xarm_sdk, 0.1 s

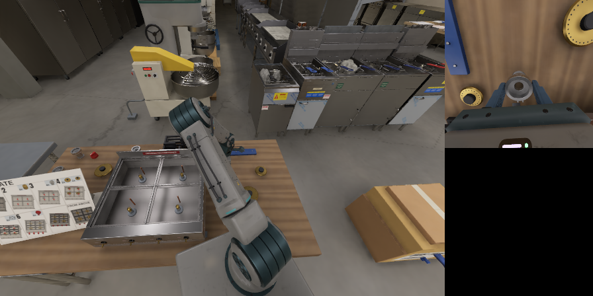R 547 -107 76, 1 1 -100, -97 24 -1, 56. Base. Head -21 46. Camera 0 121 855, 64 -25 -72, -36 -93 0
arm.set_servo_cartesian([547.0, -107.3, 76.1, -179.7, 0.4, -104.0])
arm.set_gripper_position(429)
base.move(0.0, 0.0, 0.0)
head.move(-21.3, 46.3)

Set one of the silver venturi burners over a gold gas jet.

arm.set_servo_cartesian([545.6, -106.6, 140.6, -180.2, 1.1, -96.9])
arm.set_gripper_position(352)
